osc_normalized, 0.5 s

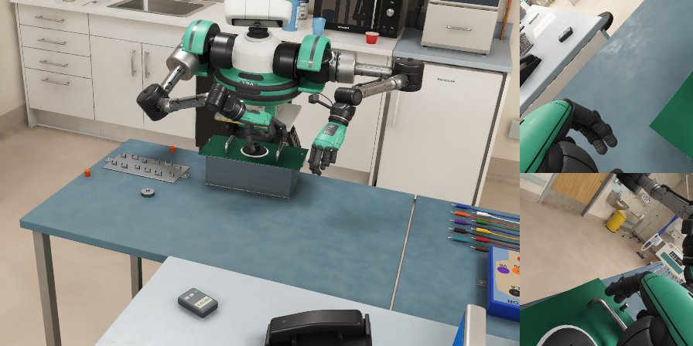R 375 143 986, -15 27 -95, -48 82 30, 86, tips 8 3 124, 23 104 125, 6 104 125, -10 40 66, -21 40 59. L 449 330 971, 1 0 -100, -96 27 0, 23, tips 15 -28 125, 24 -66 125, 6 -66 126, -10 -40 66, -22 -39 60. Base. Camera 2049 598 1750, -86 -24 -45, -30 95 6

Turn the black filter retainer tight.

[-0.096, -0.074, -0.005, 0.000, 0.000, 0.000, -1.00, 0.054, -0.012, 0.000, 0.000, 0.000, 0.000, 0.000, 0.000, 0.000, 0.000, 0.000, 0.000, 0.000, 0.000, 0.000, 0.000, 0.000, 0.000, 0.000, 0.000, 0.000, 0.52, 0.000, 0.000, 0.000, 0.000, 0.000, 0.000, 0.000, 0.000, 0.000, 0.000, 0.000, 0.000, 0.000, 0.000, 0.000, 0.000, 0.000, 0.000]
